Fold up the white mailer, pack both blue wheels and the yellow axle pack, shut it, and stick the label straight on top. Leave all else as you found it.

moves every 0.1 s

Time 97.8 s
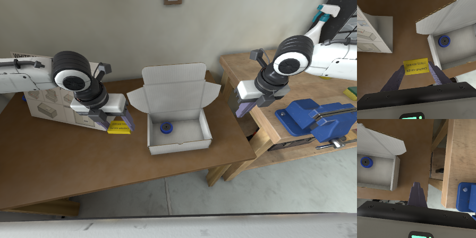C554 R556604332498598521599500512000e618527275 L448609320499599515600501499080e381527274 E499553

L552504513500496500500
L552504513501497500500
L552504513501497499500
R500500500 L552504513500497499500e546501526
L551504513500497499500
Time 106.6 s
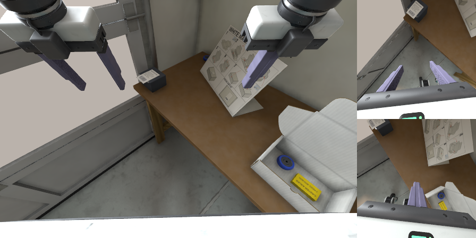C554 R544561323500597524600500503000e612510277 L449561320499597524600500503092e383512273 E499553

B511500512
B522501524
B532501536
R498501502500500500500 L498502501 B541502547
B549502556
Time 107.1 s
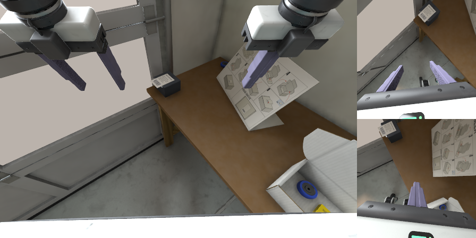C553 R544561323499597525600500503000e613510272 L448561320499597524600500503092e384512273 E499553

R499500501 B555503564
L499500501 B560504570
B564505574
R498500500 B567505576
B567505577
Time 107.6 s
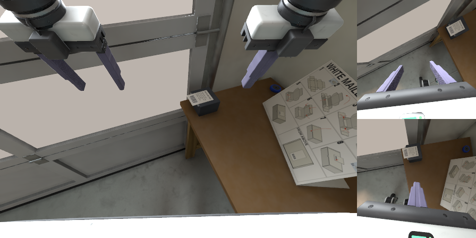C554 R543561323499597524600500503000e612510278 L448561320499597524600500503092e383512272 E499553

B566504576
B563504573
B559504568
B553504562
B546503554
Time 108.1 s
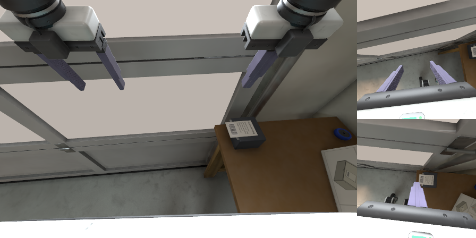C554 R543561323499597524600500503000e613510272 L448561320499597524600500503092e384512272 E499553

R501499499 B538502544
B529501534
L501500499 B520500523
B509499511
R501500498 L502499499
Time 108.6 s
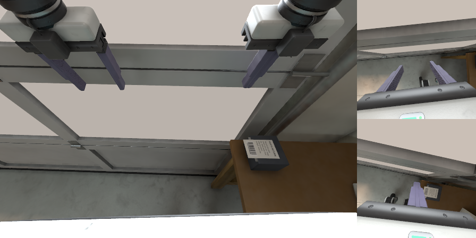C554 R544561323499597524600500503000e612510277 L449561320499597524600500503092e383512272 E499553

Le501496499
hold
hold
hold
L500500500
hold
